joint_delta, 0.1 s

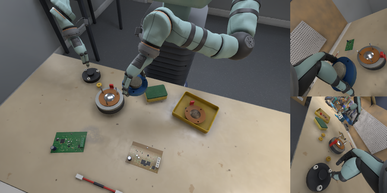R joints 30 87 -47 115 95 -34 -7, 426 -309 849, 4 2 -100, 69 73 4, 13, tips 13 21 105, 13 58 105, 5 36 62. L joints 64 20 -47 95 63 -104 78, 532 -32 930, 1 0 -100, -94 35 -1, 81, tips 12 9 104, 18 -89 104, 3 -87 106. Torso joints 242. Base. Camera 851 103 1353, -54 -17 -82, -32 95 2

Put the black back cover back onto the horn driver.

R503448483437578459361501t500500500i500500500m500501500 L521439476429456534500489t501467503i500522504m501513501 B500500500
